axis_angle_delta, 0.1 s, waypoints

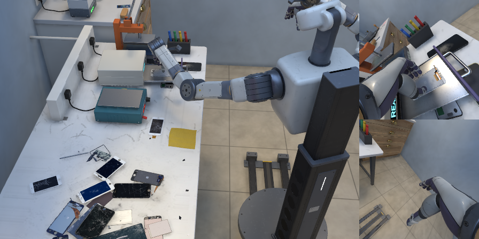R 589 -209 289, 0 0 -100, 100 0 0, 96, tips 15 -12 123, 21 106 124, 4 106 125, -13 107 122, -28 104 102. L 718 430 63, 0 -2 -100, -95 30 -1, 38, tips 15 -20 124, 21 -73 126, 4 -73 125, -12 -74 121, -28 -76 110. Base. Camera -1014 841 1301, 71 -20 -67, -28 -96 -1

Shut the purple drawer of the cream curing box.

right position: 0.0 0.0 0.0
left position: -0.6 -1.9 3.4; rotation: 0.08 -0.26 0.96 6.7; gripper: 2.0; thumb: 0.0 -0.9 0.0; index: 0.0 1.3 0.0; middle: 0.0 1.2 0.0; ring: 0.0 1.2 0.0; little: 0.1 1.1 0.0
base: 0.0 0.0 0.0
